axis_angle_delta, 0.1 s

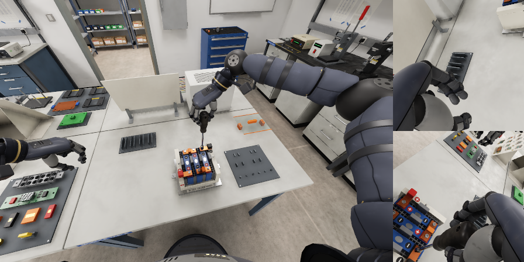R 522 -55 303, 0 -1 -100, -25 97 -1, 26, tips 15 26 124, 24 67 125, 6 68 125, -10 40 60, -21 40 54. L 392 399 243, -1 0 -100, -82 57 1, 19, tips 15 -30 124, 24 -64 125, 7 -64 125, -10 -40 66, -22 -39 60. Base. Camera 129 -6 674, 67 -3 -74, -5 -100 0

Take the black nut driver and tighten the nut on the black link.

right position: -0.1 0.2 0.0; rotation: 0.02 -0.01 -1.00 23.6; gripper: 1.1; thumb: 0.2 1.8 -0.5; index: -0.2 -0.9 -0.2; middle: 0.0 -0.9 -0.3; ring: 0.0 0.1 -0.2; little: 0.0 0.1 -0.2
left position: 0.0 0.1 -0.1; gripper: 1.9; thumb: 0.0 0.0 0.0; index: 0.0 0.0 -0.1; middle: 0.0 0.1 0.0; ring: 0.0 0.0 0.0; little: 0.0 0.0 0.0
base: 0.0 0.0 0.0
